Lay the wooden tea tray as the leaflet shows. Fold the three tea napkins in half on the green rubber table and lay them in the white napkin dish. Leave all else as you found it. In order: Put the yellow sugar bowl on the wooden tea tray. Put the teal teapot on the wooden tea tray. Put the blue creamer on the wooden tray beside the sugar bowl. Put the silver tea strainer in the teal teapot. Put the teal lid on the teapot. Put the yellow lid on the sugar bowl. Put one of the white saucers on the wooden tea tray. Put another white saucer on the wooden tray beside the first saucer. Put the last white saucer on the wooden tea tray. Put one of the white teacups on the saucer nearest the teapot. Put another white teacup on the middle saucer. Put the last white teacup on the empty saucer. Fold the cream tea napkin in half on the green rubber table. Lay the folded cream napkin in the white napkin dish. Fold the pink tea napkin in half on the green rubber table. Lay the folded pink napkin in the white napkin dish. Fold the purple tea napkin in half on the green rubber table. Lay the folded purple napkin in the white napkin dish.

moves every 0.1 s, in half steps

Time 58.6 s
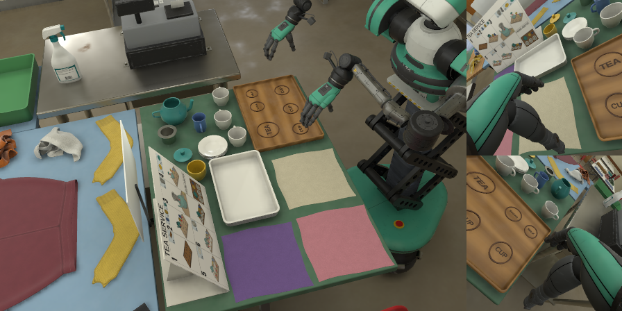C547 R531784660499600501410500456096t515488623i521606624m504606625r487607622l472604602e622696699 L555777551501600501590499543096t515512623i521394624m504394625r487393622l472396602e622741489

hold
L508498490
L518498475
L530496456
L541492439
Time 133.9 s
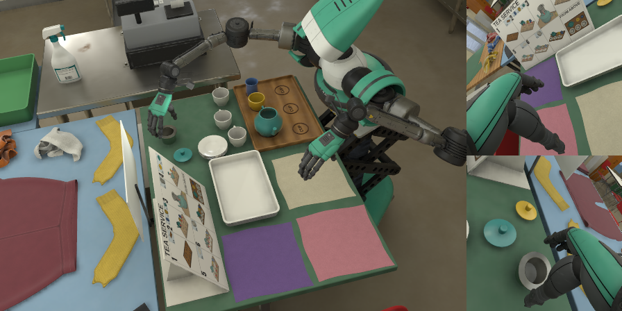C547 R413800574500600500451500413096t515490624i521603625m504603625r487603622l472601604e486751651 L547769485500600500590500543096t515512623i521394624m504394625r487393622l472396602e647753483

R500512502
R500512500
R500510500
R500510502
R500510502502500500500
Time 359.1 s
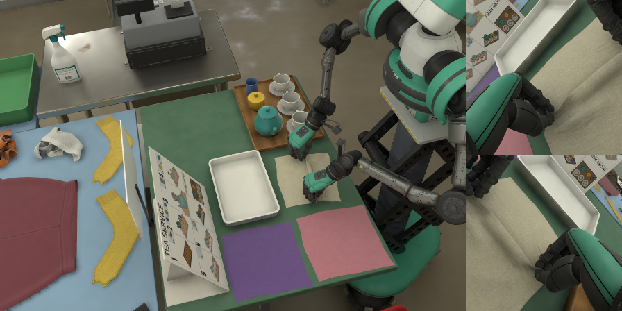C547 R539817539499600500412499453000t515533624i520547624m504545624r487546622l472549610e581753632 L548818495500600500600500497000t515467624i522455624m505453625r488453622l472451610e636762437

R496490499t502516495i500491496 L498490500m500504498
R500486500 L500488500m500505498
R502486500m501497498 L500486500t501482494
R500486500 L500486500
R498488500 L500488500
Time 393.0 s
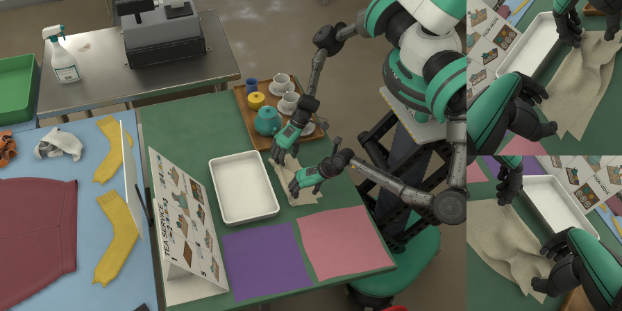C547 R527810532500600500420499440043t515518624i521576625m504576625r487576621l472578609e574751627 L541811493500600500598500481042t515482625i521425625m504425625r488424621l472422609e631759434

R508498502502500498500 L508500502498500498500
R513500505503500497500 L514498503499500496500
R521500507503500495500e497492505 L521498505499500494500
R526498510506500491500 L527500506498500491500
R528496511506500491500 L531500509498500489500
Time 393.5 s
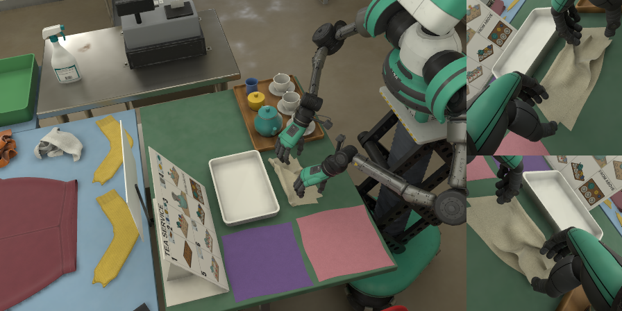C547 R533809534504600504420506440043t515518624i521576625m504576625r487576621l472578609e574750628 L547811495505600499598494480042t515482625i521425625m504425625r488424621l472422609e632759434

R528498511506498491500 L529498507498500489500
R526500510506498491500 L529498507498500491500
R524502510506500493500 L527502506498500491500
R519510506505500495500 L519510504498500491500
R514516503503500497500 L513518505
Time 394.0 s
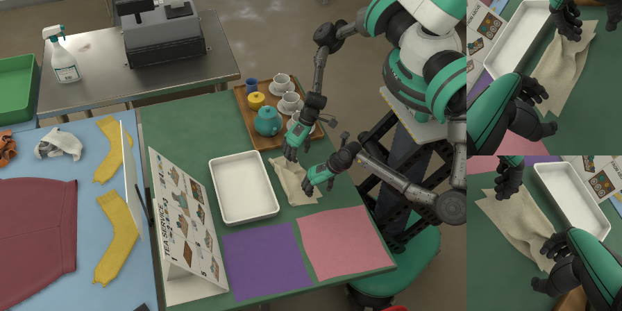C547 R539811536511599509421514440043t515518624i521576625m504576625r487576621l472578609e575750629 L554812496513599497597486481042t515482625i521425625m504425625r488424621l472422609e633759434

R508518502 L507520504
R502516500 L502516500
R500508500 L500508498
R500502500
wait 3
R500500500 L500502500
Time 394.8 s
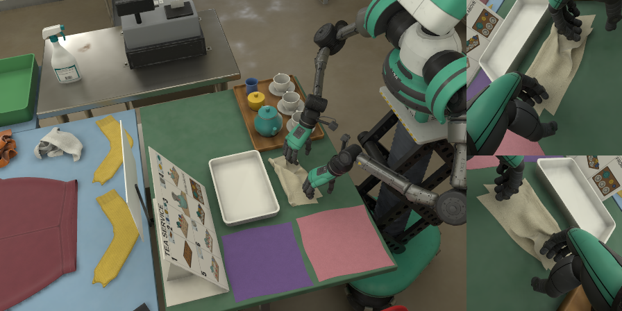C547 R540814536511599508421514440043t515518624i521576625m504576625r487576621l472578609e576751629 L554815496514599497597486481042t515482625i521425625m504425625r488424621l472422609e634760434

R500502500
hold
R500502500 L500502500
R500502500
R502504500 L502502500
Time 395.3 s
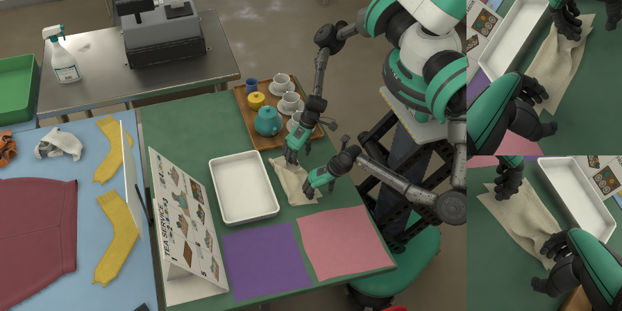C547 R540814536511599508421514440043t515518624i521576625m504576625r487576621l472578609e576751629 L554816496514599497597486481042t515482625i521425625m504425625r488424621l472422609e634760434

L502502500
R500502500 L500502500
R500502500 L500502500
L500502500
R500502500
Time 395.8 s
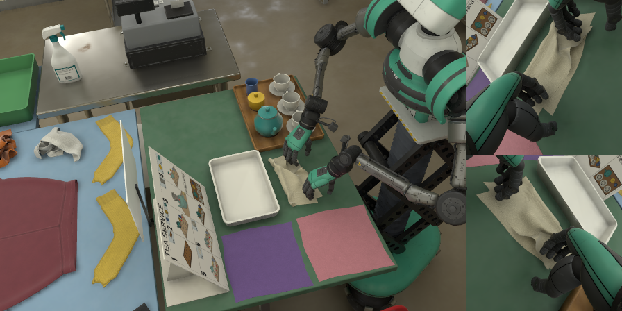C547 R540815536511599508421514440043t515518624i521576625m504576625r487576621l472578609e576751629 L554816496514599497597486481042t515482625i521425625m504425625r488424621l472422609e634760434

R500502500 L500502500
R502502500
R502502500 L500502500
hold
hold
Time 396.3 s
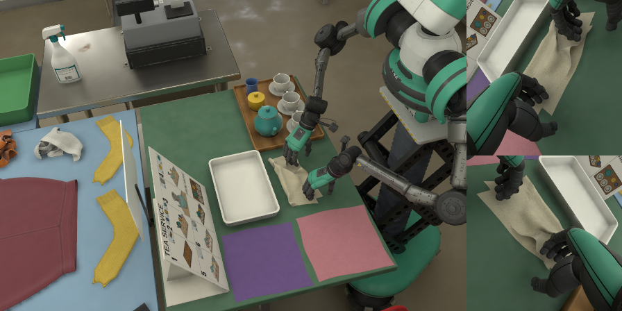C547 R540816536511599508421514440043t515518624i521576625m504576625r487576621l472578609e576751629 L554817496514599497597486481042t515482625i521425625m504425625r488424621l472422609e634760435

hold
R500500500
R500502500 L502500500
L502502500
R502502500
L500502500
R500504502 L500502500
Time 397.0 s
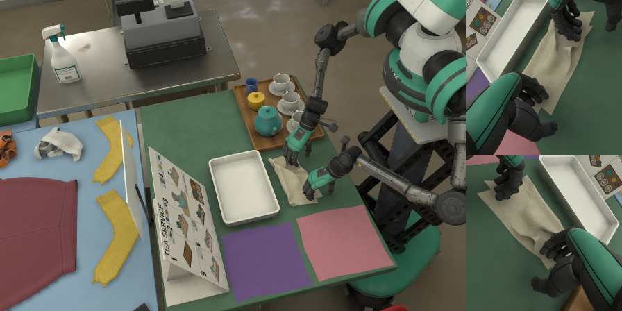C547 R540816536511599508421514440043t515518624i521576625m504576625r487576621l472578609e576751629 L555817496514599497597486481042t515482625i521425625m504425625r488424621l472422609e634760435

L500502500
L500502500
R499502504m500500501 L502502500i500499500
R496502507 L505502505
R494502509 L506502508
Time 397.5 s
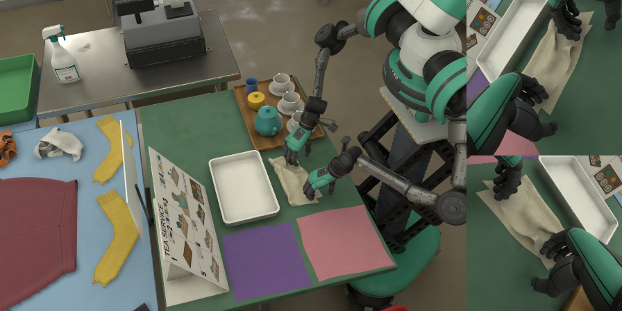C547 R540816537511599508421513440042t515518624i521575625m504575625r487576621l472578609e576751629 L555817497513599497597486481042t515482625i521425625m504425625r488424621l472422609e634760435

R493502511 L508502510
R493502513 L508502510
R493502513 L508502510
R491502512 L508502510i501500501m501500500
R491502510 L508502512
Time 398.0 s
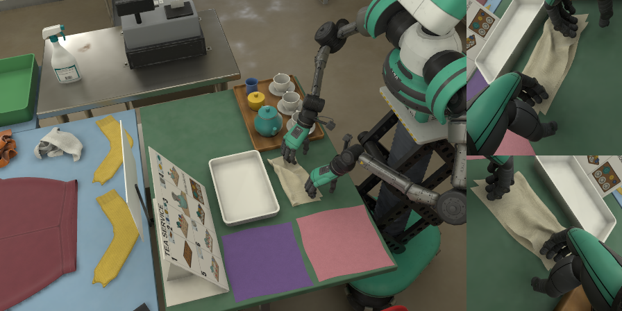C547 R538816540511599508421514440042t515518624i521575625m504575625r487576621l472578609e577750631 L557817499513599497597487481042t515482625i521425625m504425625r488424621l472422609e635761436

R494502509 L506502510
L503502505500500498500
L502502502m499500500
hold
R497502503
R497502505 L502502502i500499500
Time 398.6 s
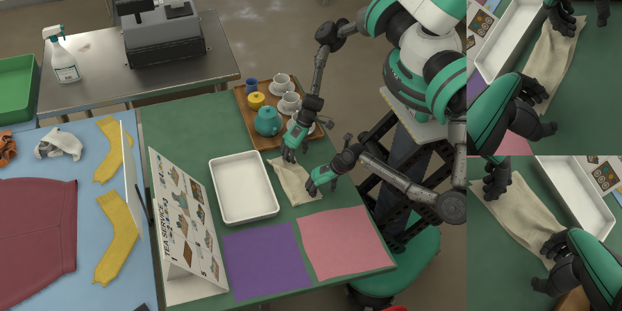C547 R538816540511599508421514440042t515518624i521575625m504575625r487576621l472578609e577750632 L557817500513599497597486481042t515482625i521425626m504425625r488424621l472422609e635761436

R495502511m499502500 L503502507
R494502515 L504502509i500499499
R494502515 L504502509
R495502513m500501500 L502500509
R494502515 L503500507
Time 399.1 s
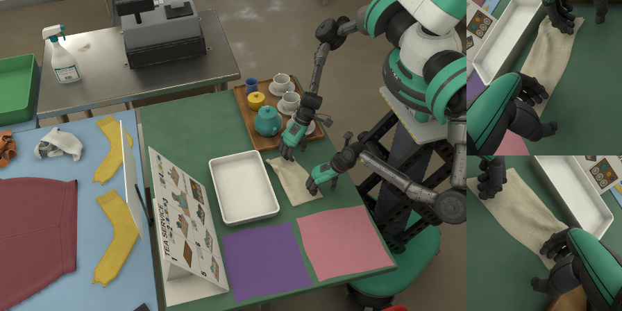C547 R537816543511599508421514440043t515518624i521575625m504576625r487576621l472578609e577748633 L558817502514599497597486481042t515482625i521424625m504425625r488424621l472422609e635762437

R495502513 L501500504
hold
Rm500500501 Li500501501
hold
Rm500499501
hold
R500500502 L500498500i500501500
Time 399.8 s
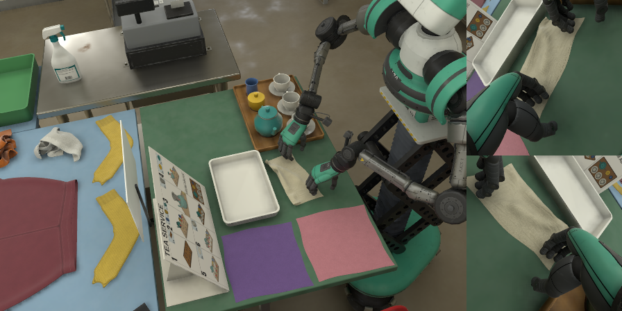C547 R536816544511599508421513440043t515518624i521575625m504576626r487576621l472578609e577748634 L558817502514599497597486481042t515482625i521424626m504425625r488424621l472422609e635762437

R500494502 L500494500
R496488499 L496486499
R493482496m500500499 L491480496
R491478494 L485478494
R489478493 L483478492
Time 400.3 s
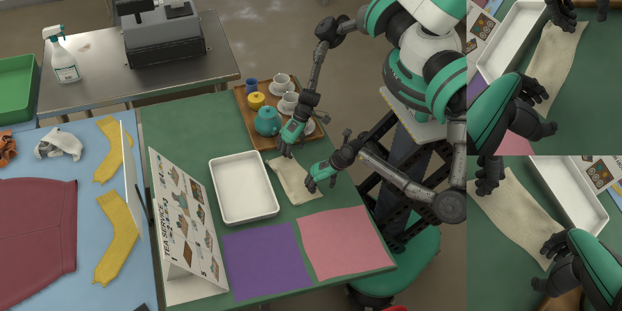C547 R535813544511599509421514440042t515518624i521575625m504575625r487576621l472578609e576747634 L557814502514599497597486481042t515482625i521425626m504425625r488424621l472422609e633762437

R485484493 L481484492
R483490492 L479490491
R481494492 L477494491
R479498491 L476498488
R483504492 L478502489
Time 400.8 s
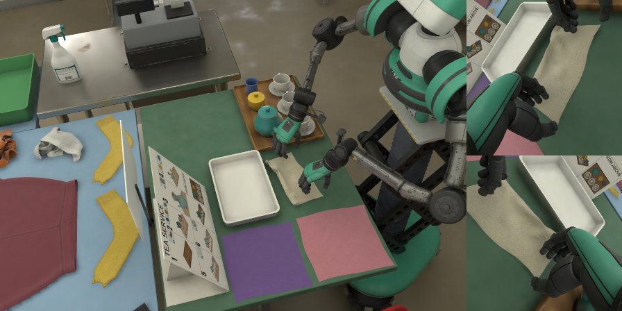C547 R530810542511599509421514440042t515518624i521575625m504575625r487576621l472578609e574747632 L550811499514599497597486481042t515482625i521425626m504425625r488424621l472422609e630761437

R489510493 L483508492
R492516498 L489514495
R498520500 L495520497
R500520500 L498522498
R500514500 L502518500
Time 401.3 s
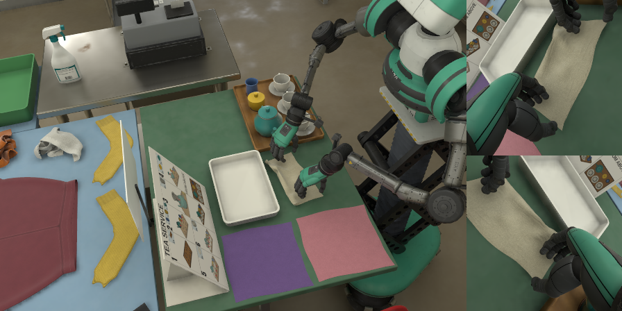C547 R528814541511599509421514440042t515518624i521575625m504575625r487576621l472578609e574749630 L548815497514599497597486481042t515482625i521425626m504425625r488424621l472422609e629762438

R500508500 L502512500
R500504500
hold
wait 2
R502500500 L500500500
R502502500 L500502500
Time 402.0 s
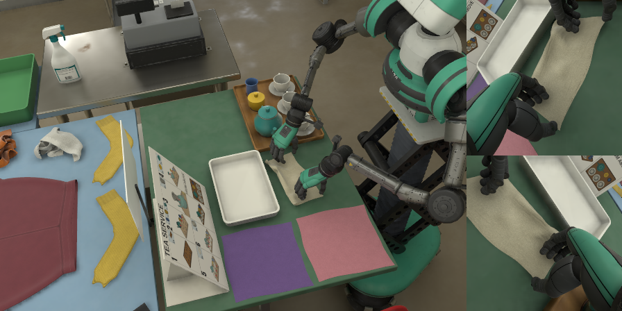C547 R528816541511599508421514440042t515518624i521575625m504575625r487576621l472578609e574749629 L548817497514599497597486481042t515482625i521425626m504425625r488424621l472422609e630762438

hold
R500502500 L500502500
R500502500 L500502500
R502504500 L502502500
R505502503 L506502501i500499500
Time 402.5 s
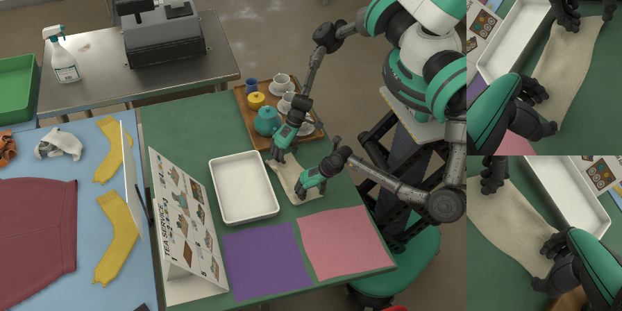C547 R528816541511599508421514440042t515518624i521575625m504575625r487576621l472578609e574749629 L548817497514599497597486481042t515482625i521425626m504425625r488424621l472422609e630762438

R511502507m500500501 L511502505
R513502507 L515502507i500500499
R513502505i500499500 L515502507
R513502505 L513500505
R513502507 L513500505
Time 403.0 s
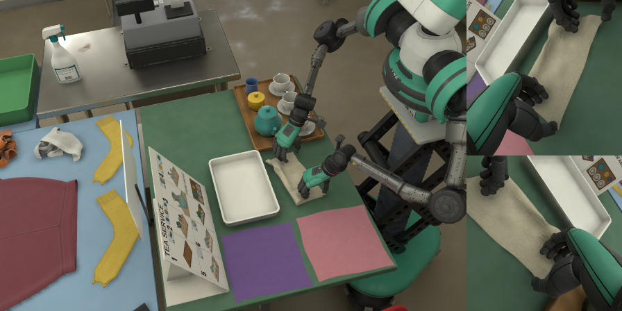C547 R531816542511599508421513440043t515518624i521576625m504575625r487576621l472578609e576749631 L551817499514599497597486481042t515482625i521425625m504425625r488424621l472422609e631762438

R513502507 L513500505
R515500507 L513500507i500500501
R515500507 L513500507m501500500
R513502507 L513500507
R511502507m501500500 L513502505
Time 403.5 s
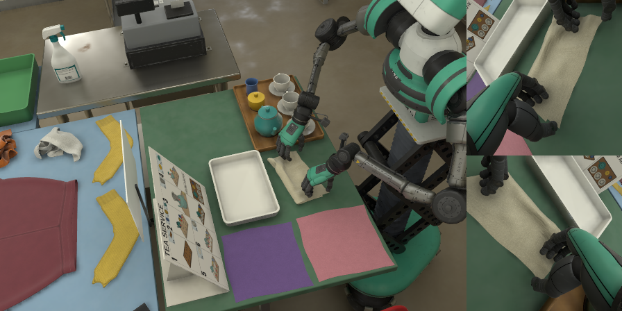C547 R535816544511599508421514440042t515518624i521575625m504576626r487576621l472578609e577748634 L554817501513599497597486481042t515482625i521424626m504425625r488424621l472422609e633762438

R513500505 L513502505
R513500505 L515502506
R511502505 L513502507m499500500
R507500504 L509502504i500501500
Rm499500500
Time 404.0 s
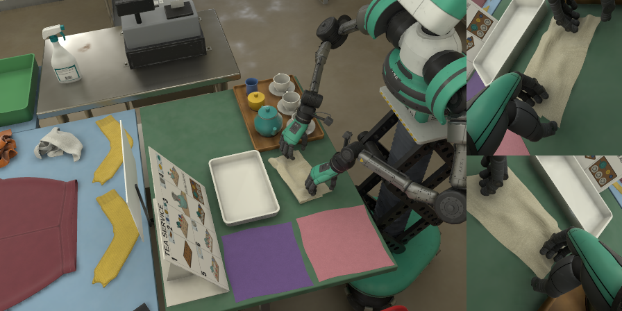C547 R537816545511599508421514440042t515518624i521575625m505576626r487576621l472578609e579748635 L557817502513599497597486481042t515482625i521424626m504425625r488424621l472422609e635763438

Li501502499
hold
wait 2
R496496499t500502500i500498500m500498500r500499500l500498500 L496492499t500502499i500498500m501498500r500499500l500498500
R493488496t501503500m500499500r500494500l500494500 L490484498t500502500
R487482493t501509499i500496500m500497500 L483478494i499498501
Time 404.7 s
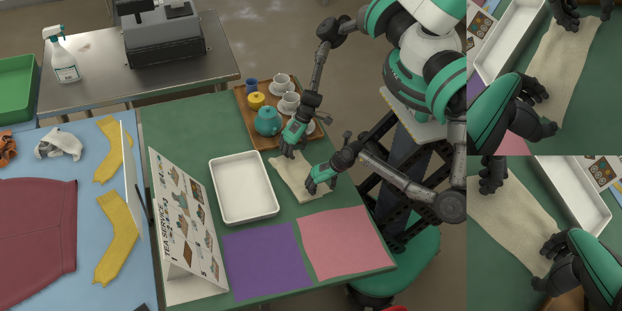C547 R537815545511599509421514440040t515519624i521574625m504574625r487575621l472575609e578748635 L557816502514599497597486481044t515483624i522424625m504423625r488423621l472421609e634762438

R482478490t500502500i500499500m500499500r500497500l500498500 L477476491
R476480488m500499500r500502500l500503500 L474478490502494502500
R474484486 L474484488503488505500m499500500
R473490486495504503500t500498500 L474492488505480507500
R472494487491510504500 L474496488505474507500
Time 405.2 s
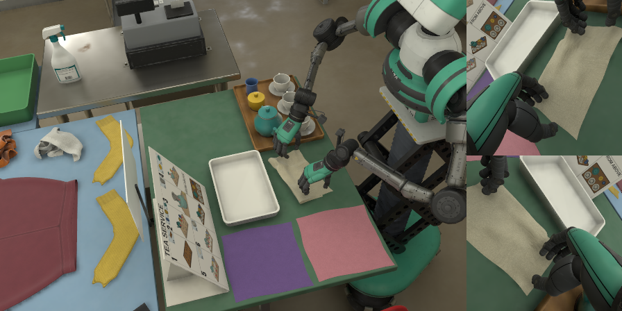C547 R530811542510599507420513441036t515522624i521573625m504573625r487573621l472575609e575748632 L550811499511599500599489489045t515484625i521424626m504423625r488423621l472421609e632763438

R472496487488512506500 L478498489506472510500
R470500487488510506500 L478500489506470510500
R470502487488510506500 L478502489506470510500
R470504487488512508500 L478502489506472510500
R474506488488512508500 L480504489506472510500
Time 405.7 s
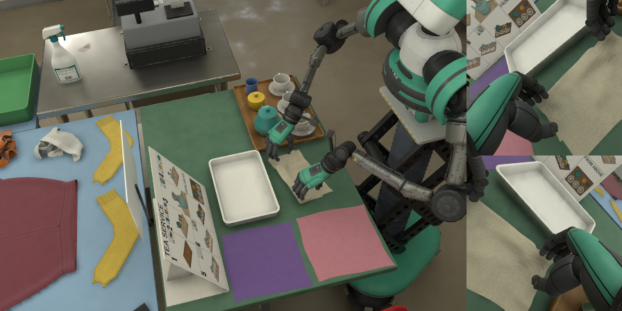C547 R522811538505600495414502449037t515521624i521573625m504573625r487574621l472576609e576750630 L543812496502600508599497516045t515484625i521424626m504423625r488423621l472421609e634766443

R477510491490512506500 L481508492506472510500
R483516492493508505500 L485516494505478507500
R489522493 L489520495501486504500
R495520497 L495522497
R496516499 L498518500
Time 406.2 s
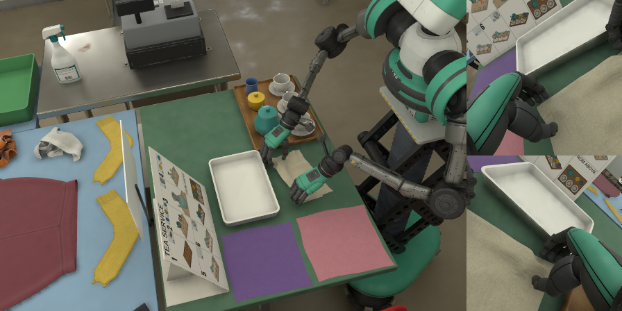C547 R518815536502599490411497454037t515521624i521573625m504573625r487574621l472576609e577753627 L539816494495599510594501533045t515484625i521424626m504423625r488423621l472421609e635769447

R498508500 L500510500
hold
hold
hold
R500500500 Li500500499
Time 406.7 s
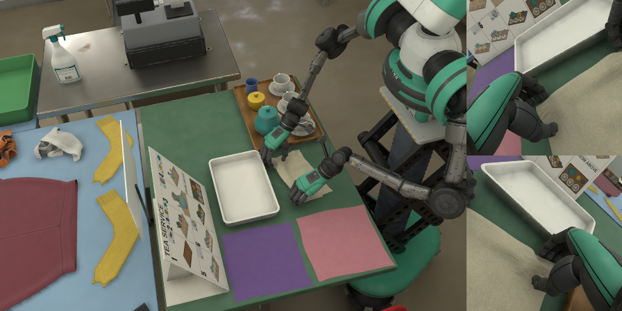C547 R517816535502599490412497454037t515521624i521573625m504573625r487574621l472576609e577754627 L539817494495599510594501533045t515484625i521423626m504423625r488423621l472421609e635769447

R500502500 L502502500
R502504500 L504502501
R502504500 L503504503
R502504500 L503504503i500500501
R502504500
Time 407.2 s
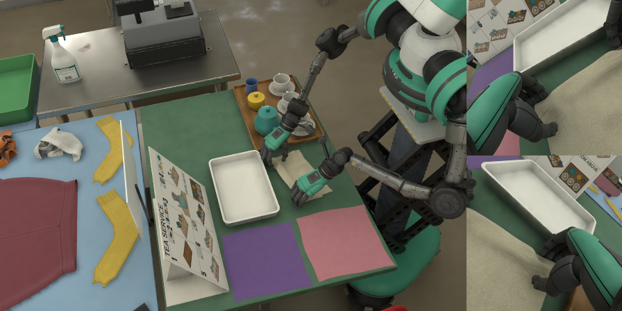C547 R518817535502599490412497454037t515521624i521573625m504573625r487574621l472576609e577754627 L540818495495599510594502533045t515483625i521423625m504423625r488423621l472421609e636769448

L500504500
R500506498
L500504500
R500504500
hold
hold
Rt501500501
hold
Lt501501500
R502506500
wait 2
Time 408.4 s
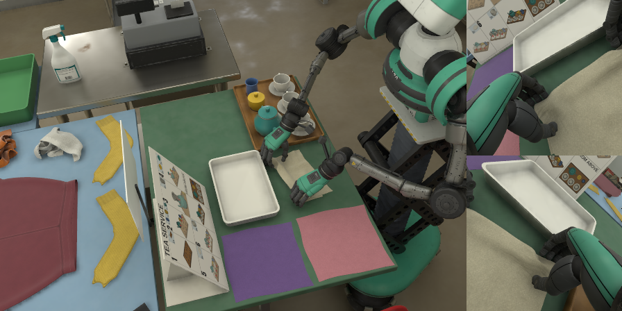C547 R518817535502599490412497453037t514521625i521573625m504573625r487574621l472576609e577754626 L540818495495599510595501533045t515483624i521423626m504423625r488423621l472421609e636769448

R500506500t501504500i500497500m500497500r500498500l500496500 Lt501498500i500504500m500503500r500502500l500503500
R498506500t501506500i500495500m500495500r500496500l500494500 L498502500t500495500i500506500m500505500r500505500l500505500
R496504499m500495500r500496500 L494502499i500506499l500505500
R495504497t501507499i500495500m500495500r500496500l500495500 L492504498i500507499m500505500r500504500l500505500
R493504496t500507499i500495500m500495500r500496500l500495500 L491504496t500495500i500506500m500505500r500504500l500505500
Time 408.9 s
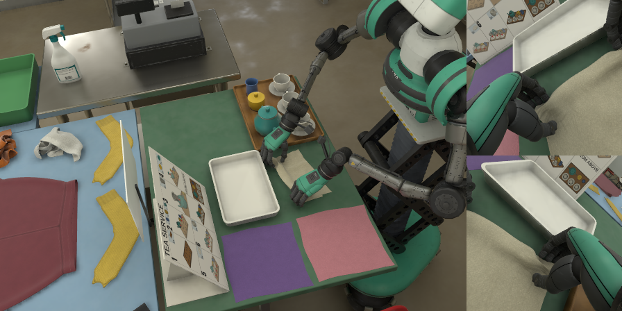C547 R517817535502599490412497453026t515525625i521567625m504567625r487569621l472569609e577754626 L539818495495599511595501533036t515481624i521431625m504429625r488428621l472427609e635769448

R491504496t500507499i500495500m500495500r500496500l500495500 L491504496m500505500r500504500l500505500
R493504496i500495500m500495500r500496500l500495500 L493504496t500495500i500504500m500505500r500504500l500505500
R493504496t500504500i500495500m500495500r500496500l500495500 L493504496t500494500i500506500m500505500r500504500l500505500
R493504496t500504500i500495500m500495500r500496500l500495500 L493504496t500494500m500505500r500504500l500505500
R492504498t500504500i500495500m500495500r500496500l501495500 L493504496t500493500i500505500m500505500r500504500l500505500
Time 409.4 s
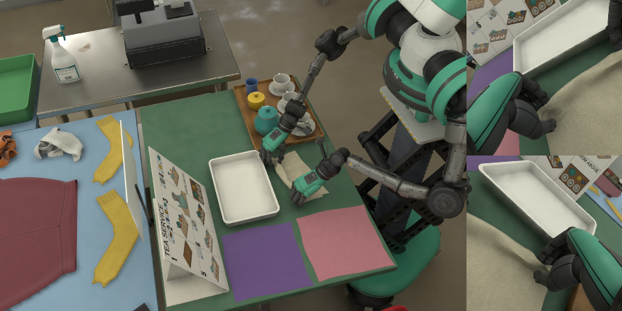C547 R515817534502599490412497454014t515530625i521559626m504559625r487563621l472561609e576754625 L538818494495599511595501533024t515476625i521439626m504437625r488435621l472435609e634769448

R492504498t500505500i500495500m500495500r500496500l501495500 L493504494t500493500i500506500m500505500r500504500l500505500
R493504496t500506500i500494500m500495500r500496500l500495500 L493504494t500493499i500506500m500505500r500504500l500505500
R493504496t500506500i500494500m500495500r500496500l500496500 L493504496t500492499i500506500m500505500r500504500l501505500
Rt500507500i500494500m500495500r500496500l500496500 L493504496t500493499i500506499m500505500r500504500l501505500
R494506499t500507499i500494499m500495500r500496500l500495500 L491504496t500494500i500506500m500505500r500504500l500505500
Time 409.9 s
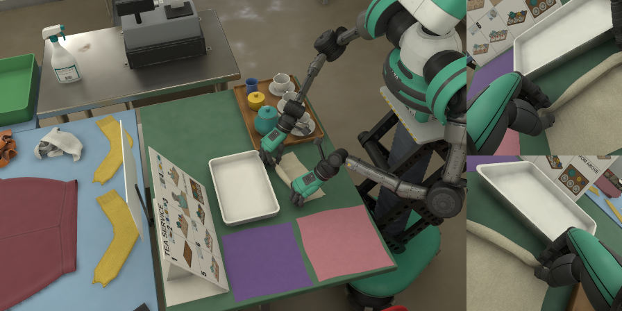C547 R514817533502599490411497454003t516535625i521552626m504553626r488556621l472555609e575755624 L536818494495599511595501533009t515469624i521446626m504443625r488440621l473441609e633769448

Rt499508499i500494498m500494499r500496500l500495500 L491504496t500495500i500506499m500505500r500504500l500505500
R498504500t500508498i500496499m500498499r500494500l500495500 Lt500495500m500505500r500504500l500505500
Rt500515495i499493497m501497498r500493500 L497504497t500493500i500504499m500505500r500504500l500505500
R498506502t502521492i499490496m501495497 Lt500493499m500506500r500504500l500505500
Rt502522492i499488495m501494497 L498506500t500495499i500501500m500503500r500505500
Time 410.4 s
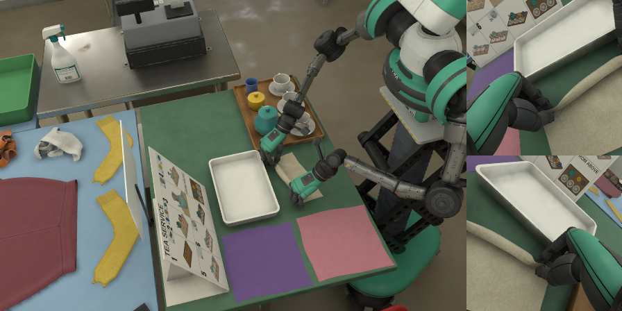C547 R514817533502599490412497453000t515538625i521551626m504550625r488548621l472549609e575755623 L535818493495599511595502533000t515465626i521451625m503450626r488447621l472450609e632769448

Lt500489496i500505498m501504498r500507500
R500504500 Lt501482494i499508497m501505497
Lt502477492i499510496m501506497
hold
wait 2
R502496500 L502496500
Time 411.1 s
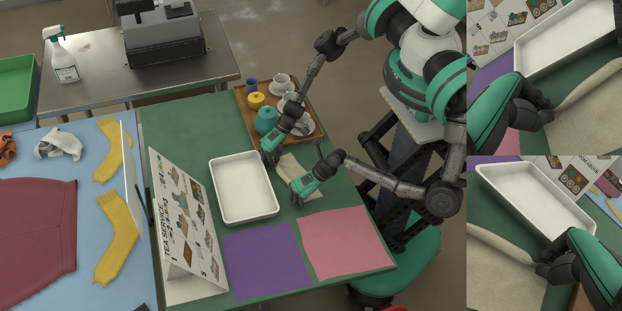C547 R514817533502599490412497454000t515539625i523551626m504550625r488547621l472548609e575755623 L534818493495599510595502533000t516465625i522452625m504451626r488453621l472451609e632769449

R502488500 L504486501
R502474500 L506474501
R503466503 L506464501t501481493i497509496
R505462503t501514495i497491496m500496498 L504460501t500486496i498507497m500502499
R506464501t501510497i497493498m500497499 L502460500t500488497i498506498m500501500
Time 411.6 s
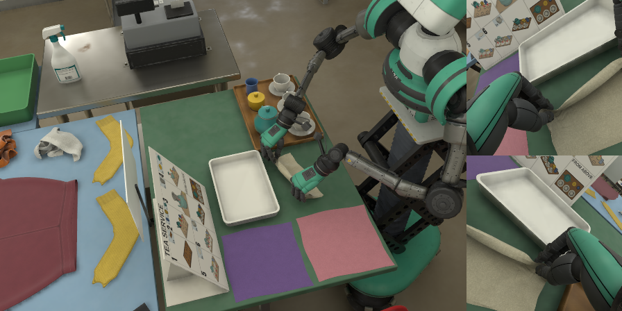C547 R515810534502599490411497454000t515539625i523551626m504550625r488547621l472548609e575753626 L536811493495599510594502533000t515464625i521451625m504454625r488453621l472451609e632769447

R504464501 L500460498
R502462502 L498460498m500501499
R502462502 L496462499
R504462501 L496462499
R504464501 L496460499
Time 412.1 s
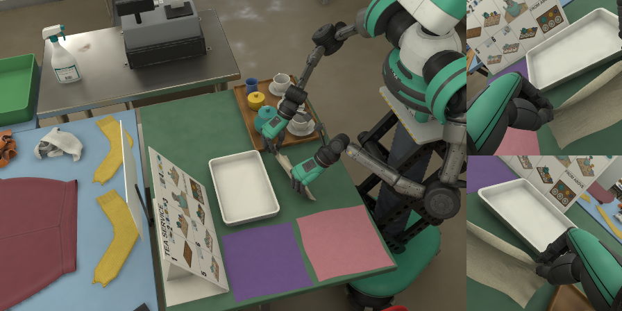C547 R516800534502599490411497454000t514539625i521551626m504550626r488547621l472548609e574750628 L535800493495599510595502533000t515464625i521450625m504453625r488453621l472451609e630768447

R502464500 L494460499
R500464502 L492462498e481492494
R498462502 L491464496
R496464499 L487466495498510502500
R492466498500502502500 L482468498496522501500
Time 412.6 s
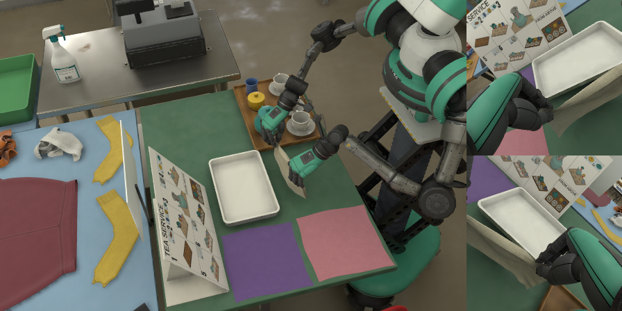C547 R516790534502599490411497454000t514539625i521551626m504550626r488547621l472548609e572747629 L533790492495599510595502530000t515464625i521450625m504453625r488453621l472451609e625766445

R488466499500504502500 L478468497493526503500
R486468499502504502500e486488497 L474470496491528502500
R484472496501504504500 L473474494491530502500
R480474497501504504500 L473478494493528503500
R476478497501504504500 L471482493493522503500
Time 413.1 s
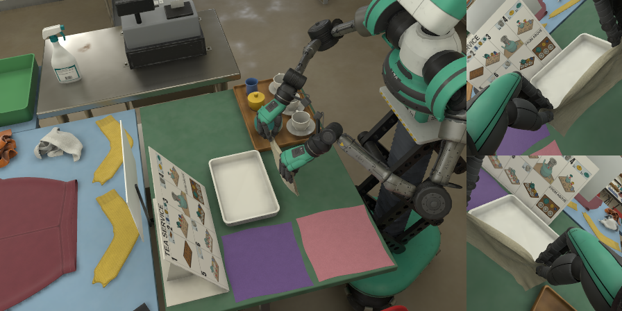C547 R511782534498599490410494457000t514539625i521551626m504550626r488547621l472548609e569745627 L526783491495600504600505503000t515464625i521450625m504453625r488453621l472451609e619761441

R475484494 L468484495495516503500
R470490495 L466490494498510502500
R468494495 L465494492
R467498492 L463498492
R465500492 L461500491
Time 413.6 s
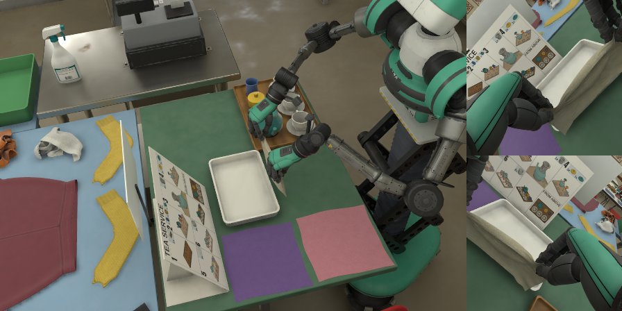C547 R503779532497600491409494458000t514539625i521551626m504550626r488547621l472548609e565744623 L516780489494600502600506495000t515464625i521450625m504453625r488453621l472451609e612758442

R465500492 L463502492
R467502492 L465502492
R473500494 L471502493
R480500497 L479500495
R490500498 L490498498
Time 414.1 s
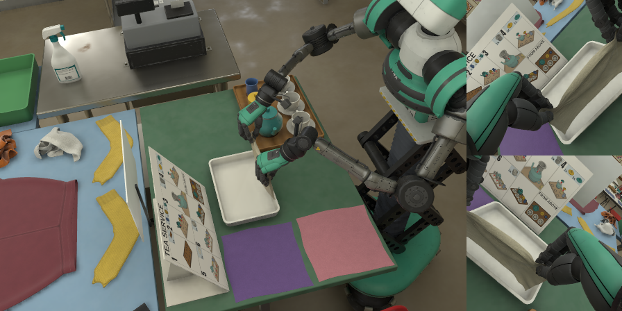C547 R495780531497600491409494458000t514539625i521551626m504550626r488547621l472548609e562744618 L507781487494600502600506495000t515464625i521450625m504453625r488453621l472451609e607757445

L498498500
hold
hold
hold
hold
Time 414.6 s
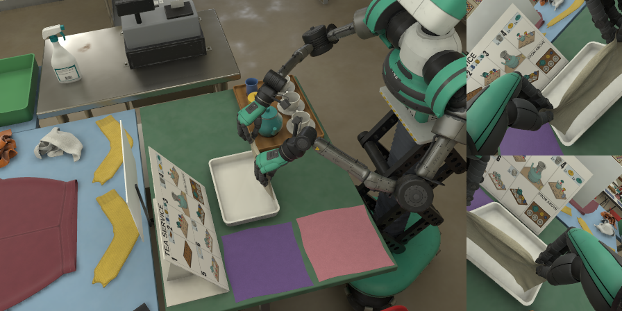C547 R495780530497600490409493458000t514539625i521551626m504550626r488547621l472548609e562744618 L507781487494600502600506495000t515464625i521450625m504453625r488453621l472451609e607757445

R500506502 L500506500
R500512502 L498512502
R498520502 L497520503
R498526502 L497524503
R498528502 L496526501
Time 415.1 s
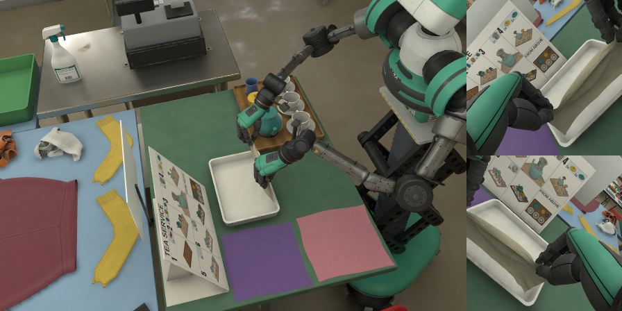C547 R494783531497600491410493458000t514539625i521551626m504550626r488547621l472548609e563745618 L507784487494600502600506495000t515464625i521450625m504453625r488453621l472451609e607758446

R496526501 L496526501
R496526501 L496526501
R494526501 L494526501
R492526500 L490526500
R490526498e497502493 L490524498
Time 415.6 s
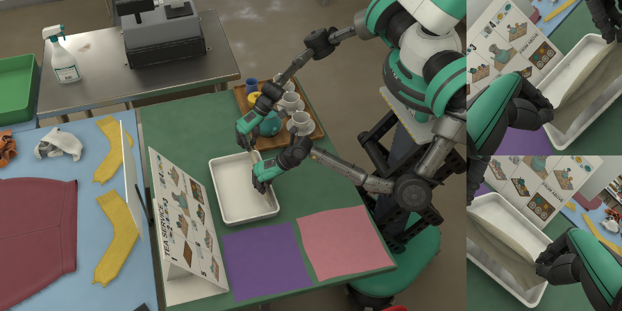C547 R492791531497600491409493458000t514539625i521551626m504550626r488547621l472548609e564747617 L505792488494600502600506495000t515464625i521450625m504453625r488453621l472451609e607759447

R488524497500502502500e497502493 L488522497500500502500
R486520497499502504500 L486522497499500504500
R486520497499500504500 L482520496501500504500
R484520496497500503500 L483520494501500504500
R482520496497500503500 L482518496501500504500
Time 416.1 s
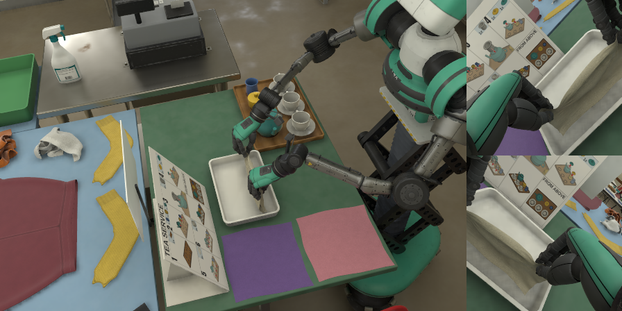C547 R488797530495599489409491459000t514539625i521551626m504550626r488547621l472548609e564749614 L500799486491600503599509495000t515464625i521450625m504453625r488453621l472451609e607760449

R481520496499500506500 L482520496499500506500
R481518496 L481518496499500506500
R482518496499502504500 L483518494501500504500
R480518497499502504500 L481518496501500504500
R481518496497500503500 L481518496499500504500
